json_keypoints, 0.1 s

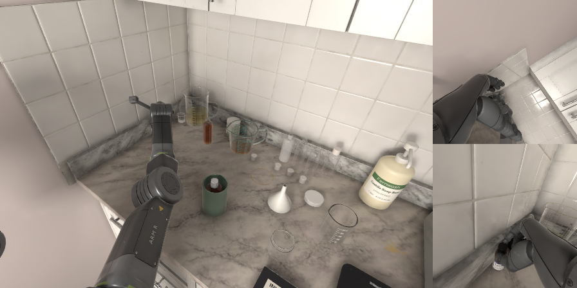R 831 -252 991, 39 38 -84, 90 -35 26, 10, tips 16 29 124, 16 62 125, 7 44 70, -10 40 61, -21 40 56. L 427 22 1299, 30 -95 7, -95 -29 4, 96, tips 15 12 123, 21 -106 124, 4 -106 125, -13 -107 122, -28 -104 102. Camera -18 -363 1516, 77 -15 -62, -16 -99 3
{"right": {"points": [784.1, -297.6, 1091.4, 817.7, -246.7, 987.0, 844.3, -257.2, 994.7], "thumb": [15.5, 28.5, 124.0], "index": [15.8, 62.4, 125.1], "middle": [6.5, 44.0, 69.5], "ring": [-9.8, 40.0, 61.4], "little": [-20.9, 40.0, 55.8]}, "left": {"points": [391.3, 136.5, 1291.3, 371.5, 5.1, 1301.3, 482.3, 39.3, 1297.2], "thumb": [15.0, 12.0, 123.1], "index": [21.1, -105.6, 124.2], "middle": [3.9, -106.2, 125.3], "ring": [-12.6, -106.9, 121.5], "little": [-28.2, -104.4, 102.2]}}

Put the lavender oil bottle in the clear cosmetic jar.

{"right": {"points": [784.0, -297.4, 1092.0, 822.1, -248.3, 988.8, 840.1, -255.4, 994.0], "thumb": [16.2, 41.0, 120.4], "index": [17.3, 51.3, 121.6], "middle": [6.4, 44.0, 67.6], "ring": [-9.8, 40.0, 59.3], "little": [-21.0, 40.0, 54.3]}, "left": {"points": [391.5, 136.5, 1291.2, 371.6, 5.1, 1301.2, 482.4, 39.3, 1297.3]}}
